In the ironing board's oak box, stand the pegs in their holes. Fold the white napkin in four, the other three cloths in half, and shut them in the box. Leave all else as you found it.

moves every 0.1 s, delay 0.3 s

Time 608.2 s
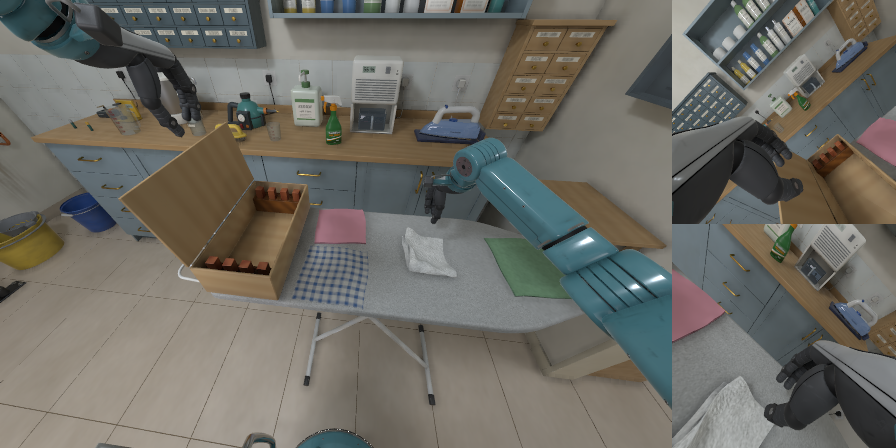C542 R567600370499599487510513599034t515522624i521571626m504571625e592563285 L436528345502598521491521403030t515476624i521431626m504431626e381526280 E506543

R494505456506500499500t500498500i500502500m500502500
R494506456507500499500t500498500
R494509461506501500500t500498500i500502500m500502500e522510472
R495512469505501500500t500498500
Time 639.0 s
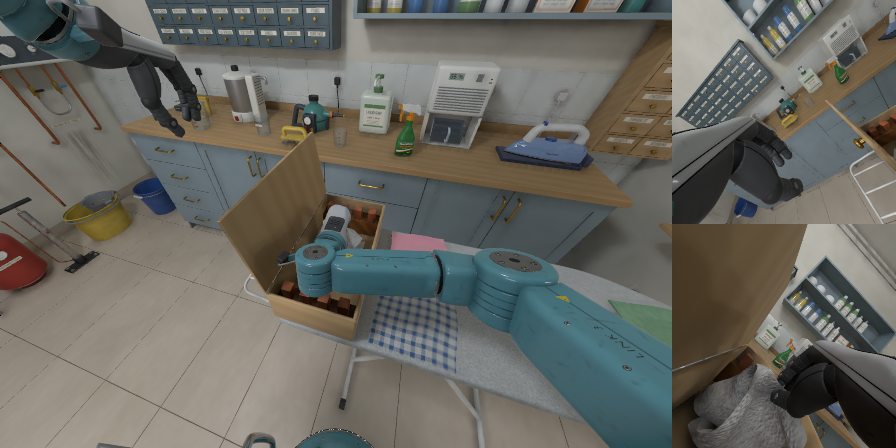C542 R502597353518580557524440576000t517541623i521556625m504556625e560567292 L436528345502598521491521403030t515476624i521431626m504431626e380526280 E506543

R497506482492500502500
R497507483492501502500
R496508484491500502500e499503498
R496509485490500503500e499503498
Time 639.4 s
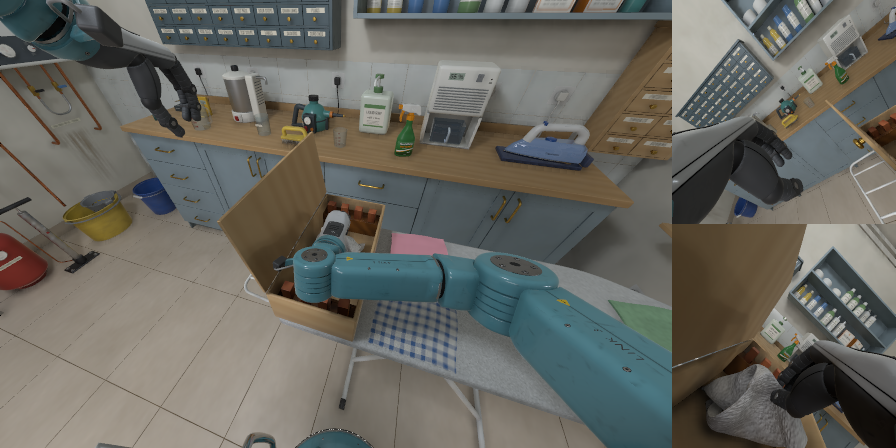C542 R501599346515585550525448582000t517541623i521556625m504556625e560569291 L436528345502598521491521403030t515476624i521431626m504431626e381526280 E506543

R496510486490500503500e500505498
R496511485490500503500e499507497
R496511486490500503500e500507496
R497511487489500504500e500506496
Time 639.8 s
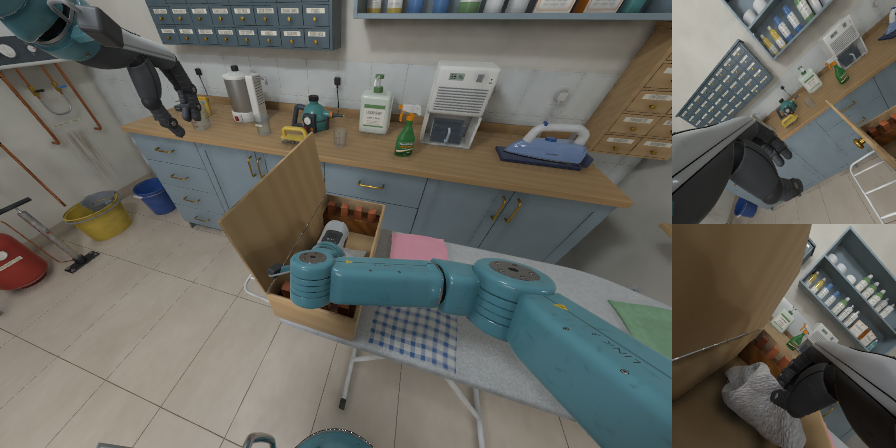C542 R499603339512592538527461588000t517541623i521556625m504556625e560572290 L436528345502598521491521403030t515476624i521431626m504431626e380526280 E506543

R497512487489500504500
R497513488489500503500
R497514489490500503500
R497514489490500503500
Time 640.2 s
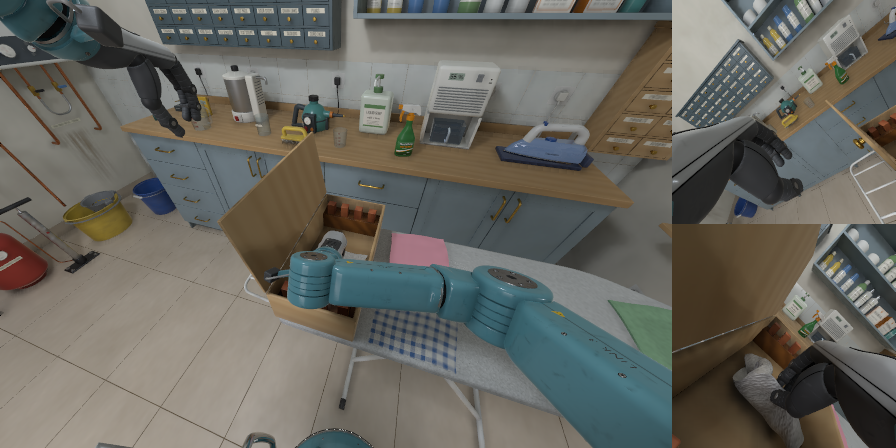C542 R498608333507597523529476593000t517541623i521556625m504556624e560575288 L436528345502598521491521403030t515476624i521431626m504431626e380526280 E506543

R497513490491500503500
R498510492494500502500
R499507495496500501500
hold
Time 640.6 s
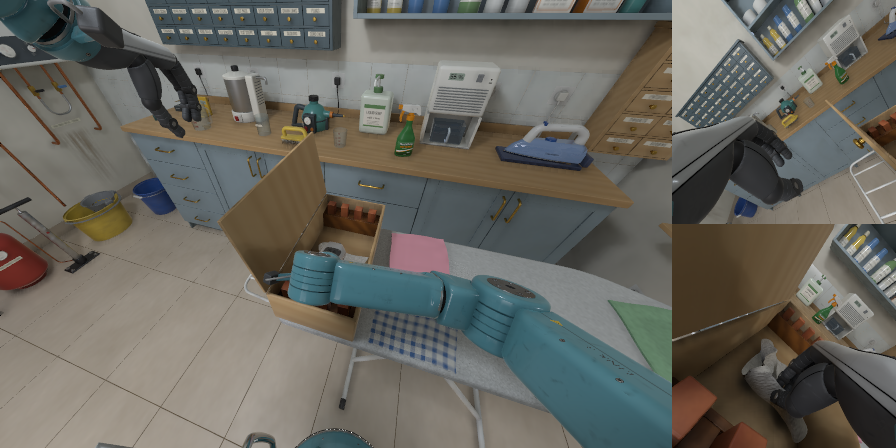C542 R496614327503600508530491595000t517541623i521556625m504556624e559578286 L436528345502598521491521403030t515476624i521431626m504431626e380526280 E506543

Ri499485494
hold
hold
Rt501519492
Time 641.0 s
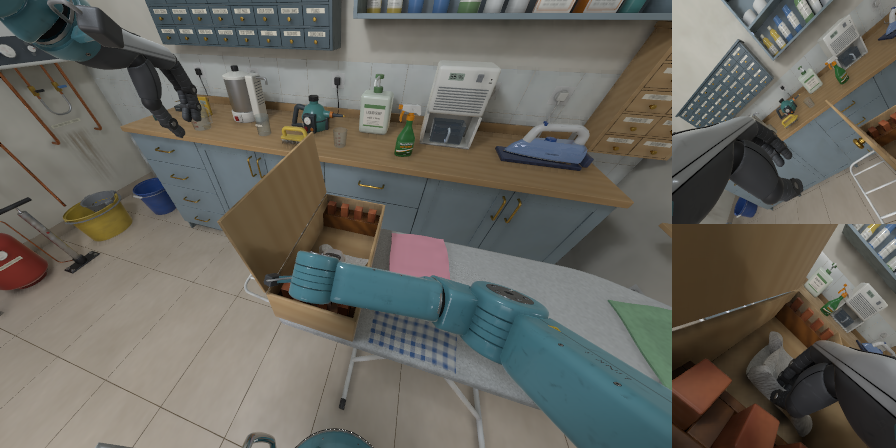C542 R496616325501600503530496595000t517541623i521555625m504556624e559579285 L436528345502598521491521403030t515476624i521431626m504431626e380526280 E506543

R500501500
R500502500499500501500t500513495i500489495m500496498
R500502500498500501500t499502500i500498499m500501500
R500502500t499494501i501504500m500504501
R500501500498500500500t498493501
R500501501t499489501i500508500m500506500
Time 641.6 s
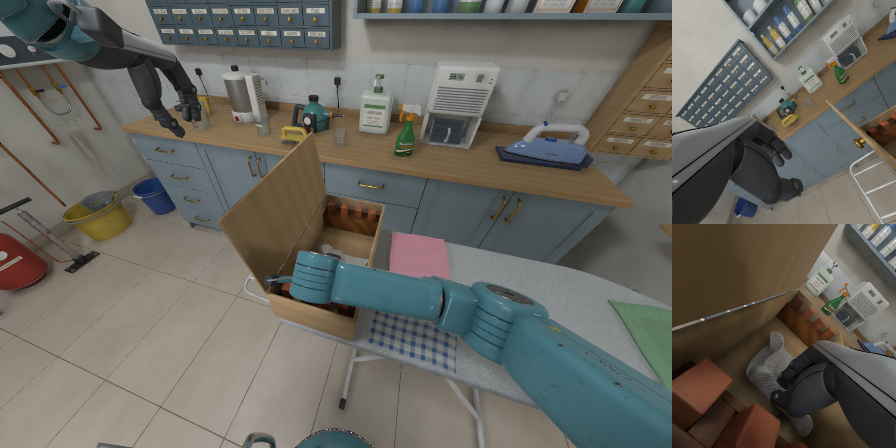C542 R496617325500600502530498595000t517540623i521555625m504556625e559579285 L436528345502598521491521403030t515476624i521431626m504431626e380526280 E506543

R500501501499500501500t499495500i500504500m500502500
R500500501499500501500t500494500i500506500m500505500
R501499501t500498500i500502500m500503500
R501495502499500500500t500496500i500504500m500504500
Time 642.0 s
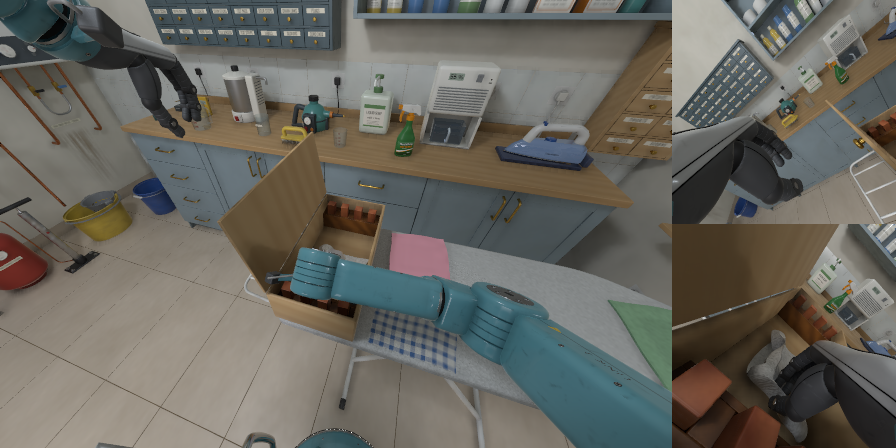C542 R496617325500600500530500596014t515532624i521561625m504561625e559579285 L436528345502598521491521403030t515476624i521431626m504431626e380526280 E506543

R501492501m500503500
R501489501
R501488501i500501500
R501486501m500501500
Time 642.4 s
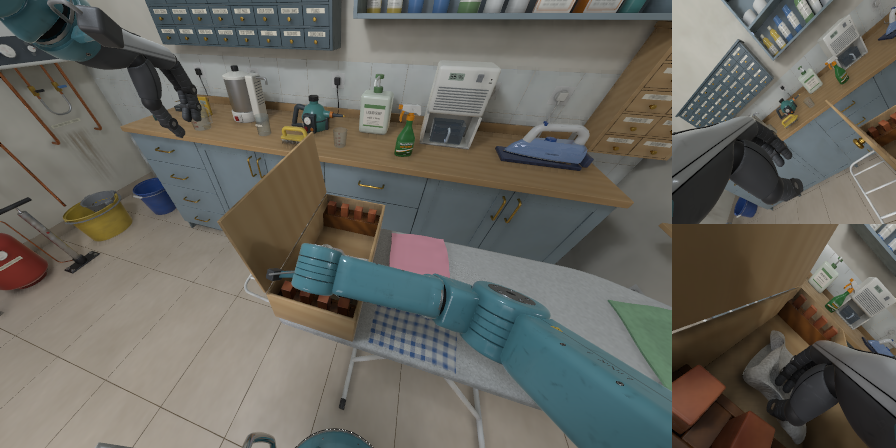C542 R496616326499600499530502596023t515528624i521566625m504566625e559578286 L436528345502598521491521403030t515476624i521431626m504431626e380526280 E506543

R502483501t500499500i500501500m500501500e501489507
R504477501e505480512
R506472502t500498500i500502500m500501500e508472515
R507468502m500501500e509466515
